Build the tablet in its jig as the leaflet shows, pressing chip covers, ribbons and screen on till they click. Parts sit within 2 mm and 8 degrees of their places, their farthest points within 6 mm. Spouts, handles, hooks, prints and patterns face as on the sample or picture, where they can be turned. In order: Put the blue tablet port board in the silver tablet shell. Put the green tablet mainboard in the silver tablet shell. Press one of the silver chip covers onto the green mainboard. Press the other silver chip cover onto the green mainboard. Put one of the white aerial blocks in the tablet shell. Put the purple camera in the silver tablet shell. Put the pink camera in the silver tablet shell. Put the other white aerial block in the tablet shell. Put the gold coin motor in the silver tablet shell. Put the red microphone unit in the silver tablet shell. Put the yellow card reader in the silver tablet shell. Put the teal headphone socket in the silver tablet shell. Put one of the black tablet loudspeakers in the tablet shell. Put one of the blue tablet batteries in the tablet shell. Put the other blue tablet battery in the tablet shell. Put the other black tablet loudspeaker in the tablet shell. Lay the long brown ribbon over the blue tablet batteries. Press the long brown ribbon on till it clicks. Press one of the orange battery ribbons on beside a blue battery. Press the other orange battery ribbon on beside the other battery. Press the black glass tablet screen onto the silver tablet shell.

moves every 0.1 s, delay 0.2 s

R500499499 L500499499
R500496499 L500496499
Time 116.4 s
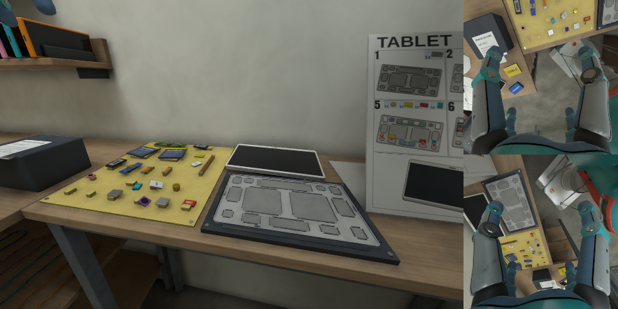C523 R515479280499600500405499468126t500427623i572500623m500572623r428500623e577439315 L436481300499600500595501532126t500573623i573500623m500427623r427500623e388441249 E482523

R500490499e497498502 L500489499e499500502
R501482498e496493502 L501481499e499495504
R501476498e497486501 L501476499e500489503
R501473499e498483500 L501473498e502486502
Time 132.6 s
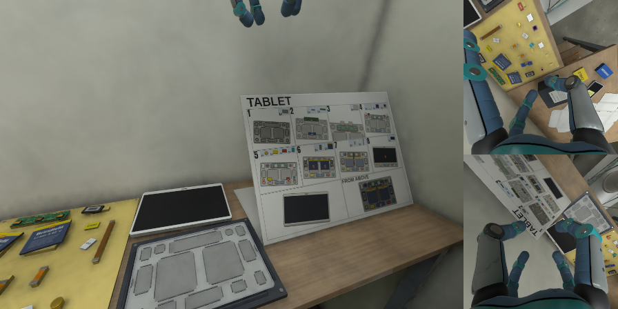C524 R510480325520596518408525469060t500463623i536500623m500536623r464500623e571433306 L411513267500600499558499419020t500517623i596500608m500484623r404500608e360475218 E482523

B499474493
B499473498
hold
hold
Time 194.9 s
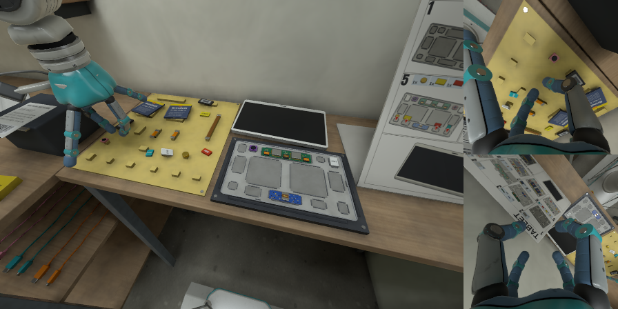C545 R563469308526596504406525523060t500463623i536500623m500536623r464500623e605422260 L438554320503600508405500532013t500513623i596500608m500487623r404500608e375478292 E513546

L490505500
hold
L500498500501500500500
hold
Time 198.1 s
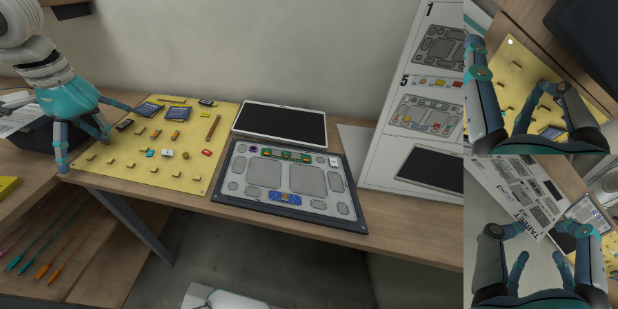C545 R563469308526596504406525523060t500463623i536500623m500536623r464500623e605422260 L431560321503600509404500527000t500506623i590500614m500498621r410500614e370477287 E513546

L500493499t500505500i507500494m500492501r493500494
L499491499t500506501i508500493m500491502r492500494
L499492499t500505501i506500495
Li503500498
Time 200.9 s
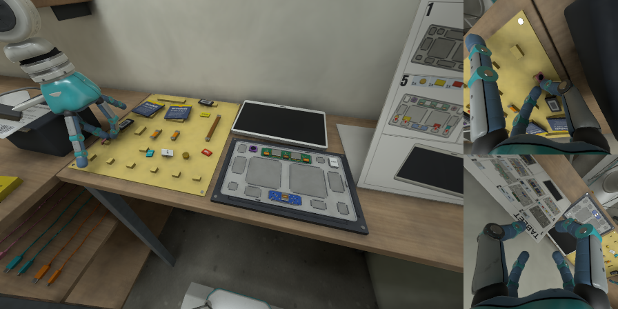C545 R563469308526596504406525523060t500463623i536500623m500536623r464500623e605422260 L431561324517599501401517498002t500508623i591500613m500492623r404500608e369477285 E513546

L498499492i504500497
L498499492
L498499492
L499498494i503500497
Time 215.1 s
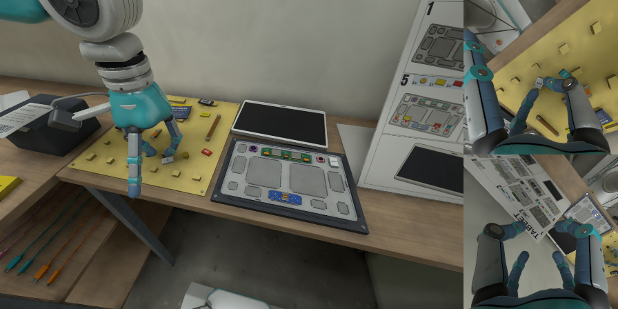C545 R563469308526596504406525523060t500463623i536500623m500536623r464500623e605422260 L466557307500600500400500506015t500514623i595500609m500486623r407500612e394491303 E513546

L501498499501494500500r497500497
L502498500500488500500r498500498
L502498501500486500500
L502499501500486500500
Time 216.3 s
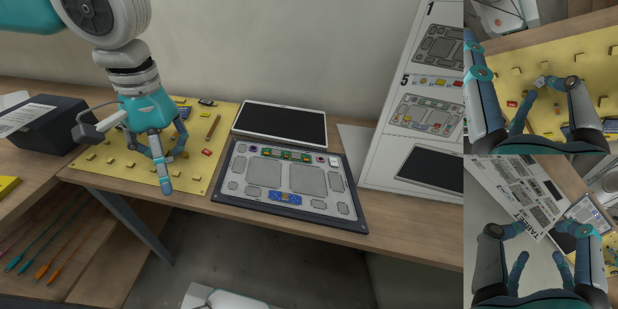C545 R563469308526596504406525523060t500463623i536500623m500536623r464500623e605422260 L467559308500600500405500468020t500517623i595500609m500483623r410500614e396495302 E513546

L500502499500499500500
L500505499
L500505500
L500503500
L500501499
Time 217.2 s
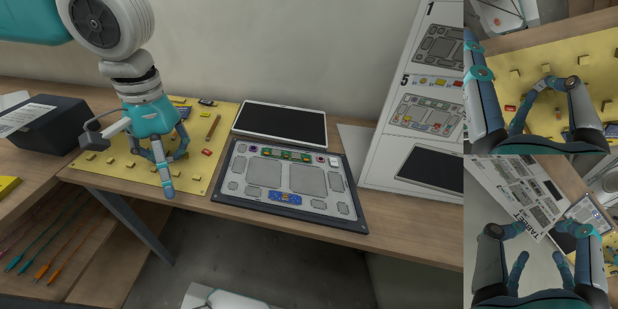C545 R563469308526596504406525523060t500463623i536500623m500536623r464500623e605422260 L467561308500600500405500467020t500517623i595500609m500483623r410500614e396497301 E513546

Lt500499500m500501500
Lt500498498i499500500m500504498r500500499
Lt500496498i498500502m500505498r502500502
Li497500502r503500503
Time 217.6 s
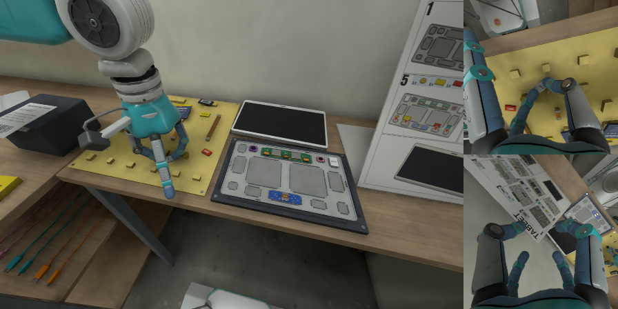C545 R563469308526596504406525523060t500463623i536500623m500536623r464500623e605422260 L468561308500600500405500467014t500513623i595500609m500486623r405500609e396497301 E513546

Li498500501
Li499500501r502500501
Li496500503
Li495500503r502500501
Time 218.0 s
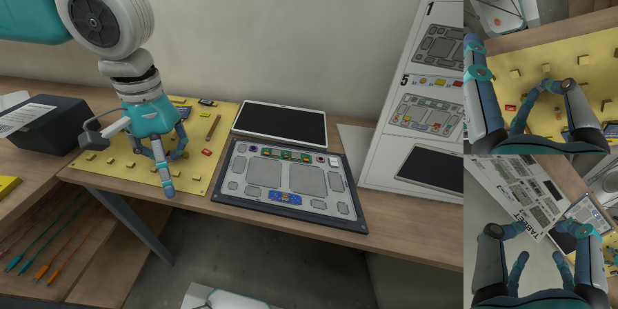C545 R563469308526596504406525523060t500463623i536500623m500536623r464500623e605422260 L467561308500600500405500467010t500510622i592500612m500487622r408500613e396497301 E513546

Li497500502r504500503
Li498500501
L500498499
L500492499
L501484500501499499500
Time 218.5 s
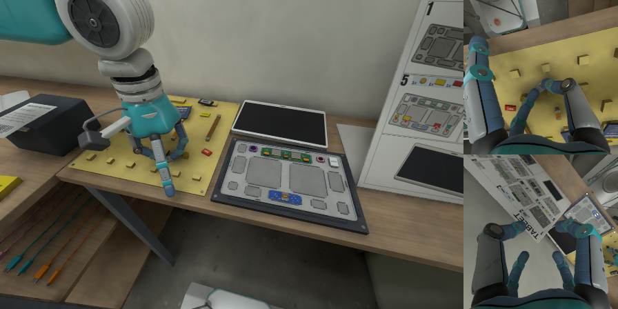C545 R563469308526596504406525523060t500463623i536500623m500536623r464500623e605422260 L467561308500600500405500467010t500510622i587500615m500487622r412500615e396497301 E513546

L507482501501493499500
L514485502500487500500
L521489503500483500500
L523494504500483500500
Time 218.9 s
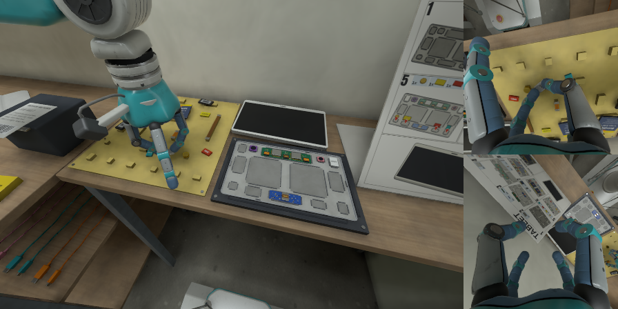C545 R563469308526596505406525523060t500463623i536500623m500536623r464500623e605422260 L470555308501600501408501461010t500511622i587500616m500488622r413500616e397495302 E513546

L524497504500483500500
L524497504500482500500
L524498504500482500500
L524499504500483500500
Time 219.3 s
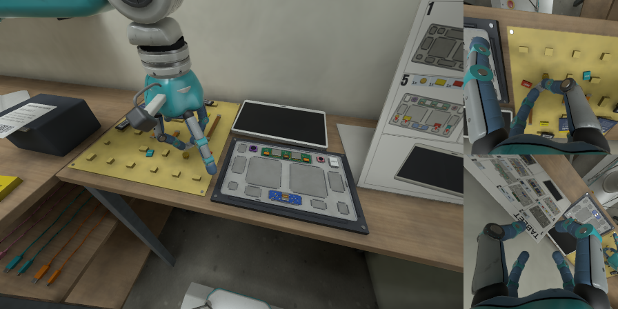C545 R563469308526596504406525523060t500463623i536500623m500536623r464500623e605422260 L480553310500600500422500438010t500511622i587500616m500488622r413500616e406498305 E513546

L524499504500483500500
L524499504500483500500
L524499504501483500500
L524500504501482500500
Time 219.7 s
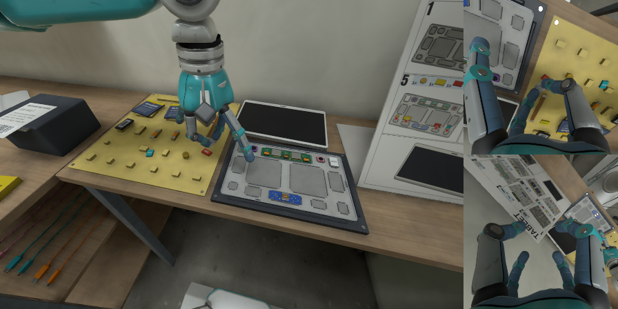C545 R563469308526596504406525523060t500463623i536500623m500536623r464500623e605422260 L490553312500600500441500419010t500511622i587500616m500488622r413500616e417501306 E513546

L523501504500483499500
L522503503500484499500e522502499
L517507502500486500500
L511510501500490500500
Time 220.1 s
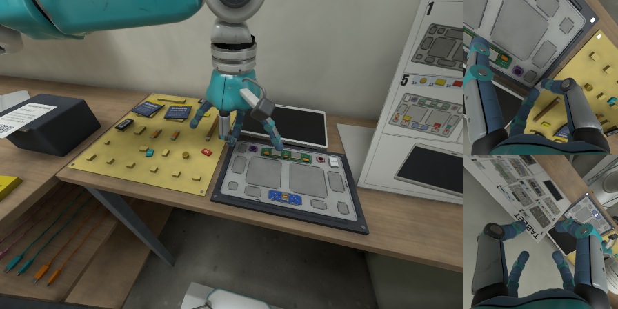C545 R563469308526596504406525523060t500463623i536500623m500536623r464500623e605422260 L501554315501600500464500407010t500511622i587500616m500488622r413500616e428503306 E513546

L504508500
L500502500501499500500
hold
L500498499
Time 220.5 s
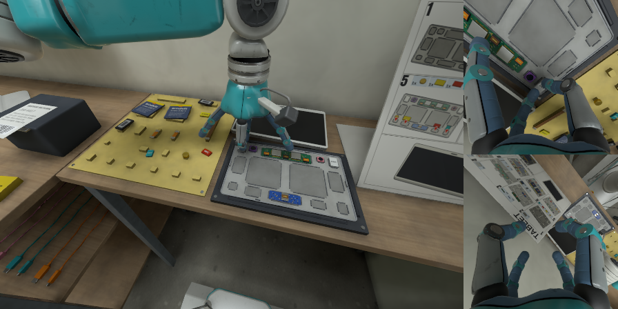C545 R563469308526596504406525523060t500463623i536500623m500536623r464500623e605422260 L505558315500600500476500403010t500511622i587500616m500488622r413500616e433505305 E513546

L500499499
L500500499
L500501499
L500502500
hold
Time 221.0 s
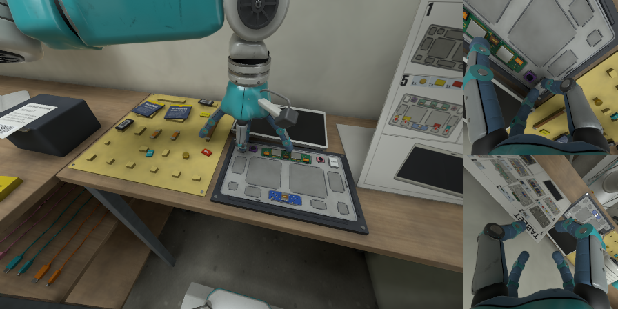C545 R563469308526596504406525523060t500463623i536500623m500536623r464500623e605422260 L505558315500600501476501403010t500511622i587500616m500488622r413500616e433505305 E513546

L500500499
hold
hold
hold
Lt500499500r499500499
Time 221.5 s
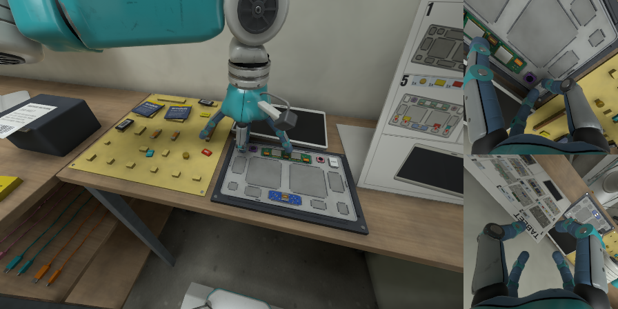C545 R563469308526596504406525523060t500463623i536500623m500536623r464500623e605422260 L505559315500600501476501403010t500510622i587500616m500488622r413500616e433505305 E513546

Lt500501500i504500497m500501500r496500497
Lt500504501i507500495m500498501r492500494
Lt500505501i509500493m500497501r491500493
Li506500495
Li504500497
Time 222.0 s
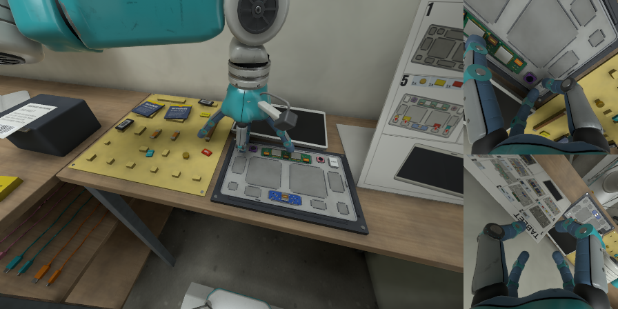C545 R563469308526596504406525523060t500463623i536500623m500536623r464500623e605422260 L505559315500600501476501403012t500513623i591500613m500487623r408500612e433505305 E513546

hold
L497494499
L492486498
L480484496t500497498m500504498
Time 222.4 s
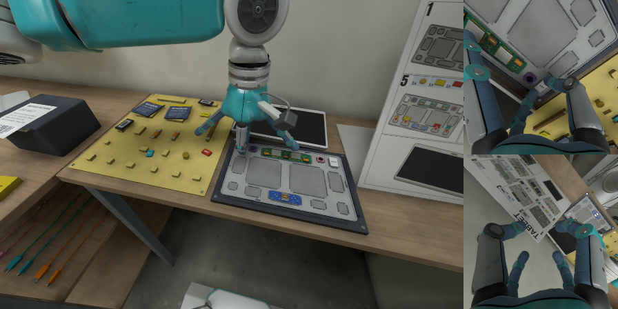C545 R563469308526596504406525523060t500463623i536500623m500536623r464500623e605422260 L505559315500600501476501403017t500515623i597500608m500485623r404500609e433505305 E513546

L463489493t500493497i498500502m500510496r502500502
L452495491t500497499i499500500m500504498r501500500
L450499491t500495498i498500502m500507497r502500501
L457502492t500493496i496500503m500510494r504500503
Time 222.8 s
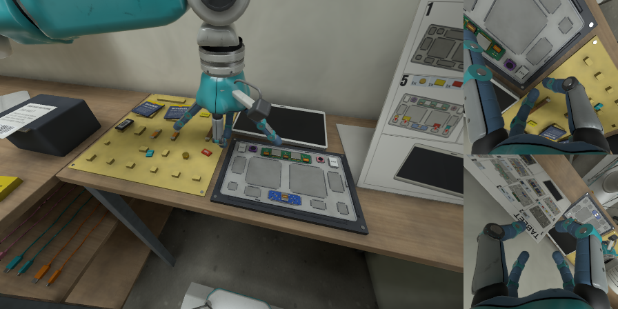C545 R563469308526596504406525523060t500463623i536500623m500536623r464500623e605422260 L493554313500600501476501403008t500511621i596500609m500490621r404500609e424504305 E513546

L470506494t500503502i503500497m500496503r498500498
L483506496t500505503i503500497m500493504r495500496
L493503498r492500493
Lr494500495
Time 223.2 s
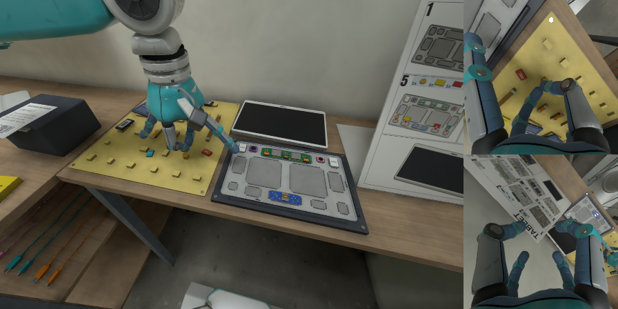C545 R563469308526596504406525523060t500463623i536500623m500536623r464500623e605422260 L477556310500600501476501403003t500509621i594500611m500493620r409500613e406504302 E513546

Lr497500498
L500498499
L500498500500503500500
L499498501500509500500
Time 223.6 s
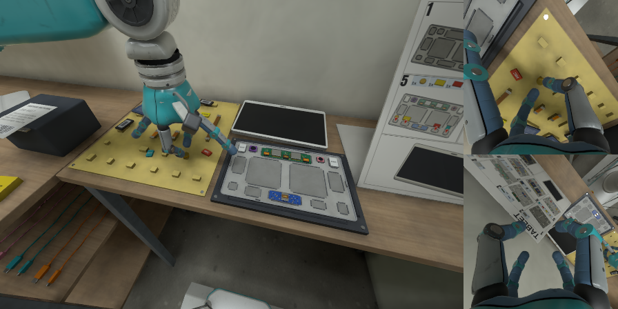C545 R563469308526596504406525523060t500463623i536500623m500536623r464500623e605422260 L476557310500600501476501403013t500513623i596500608m500487623r404500609e404504301 E513546

L499499501500514500500
L499499500500516500500
L499498500500515500500
L499498501500515500500
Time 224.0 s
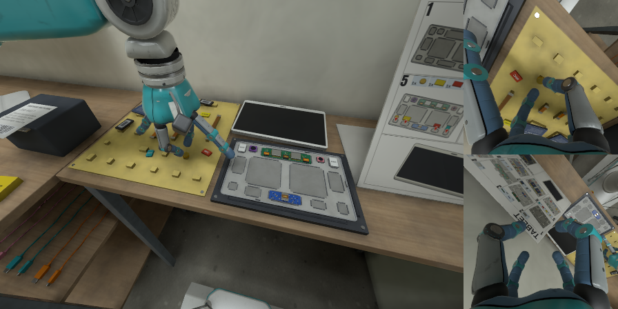C545 R563469308526596504406525523060t500463623i536500623m500536623r464500623e605422260 L476557311500600501462501408013t500513623i596500608m500487623r405500610e404503301 E513546

L499499501500516500500
L500500501500515500500
L500501500500513500500
L500504499500510500500
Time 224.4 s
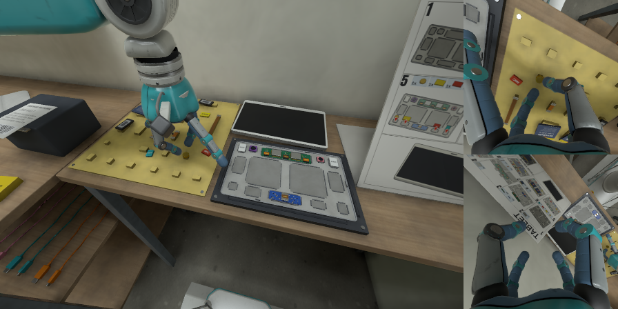C545 R563469308526596504406525523060t500463623i536500623m500536623r464500623e605422260 L476557311500600500441501419013t500513623i596500608m500487623r405500610e404501302 E513546

L499504499500506500500
hold
L500500500
hold
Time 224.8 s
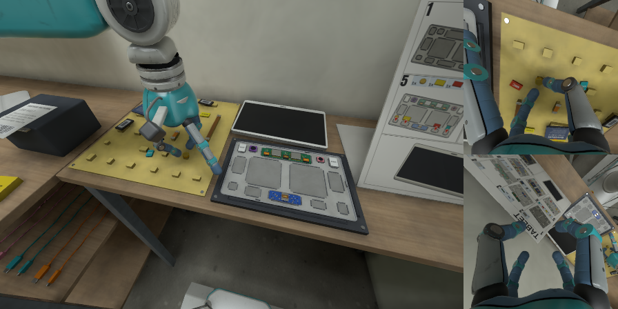C545 R563469308526596504406525523060t500463623i536500623m500536623r464500623e605422260 L475559311500600500431500428013t500513623i596500608m500487623r405500610e404501303 E513546

L500499499
L500496499500499500500
L500493499500495500500
L500493499500491500500e500497501
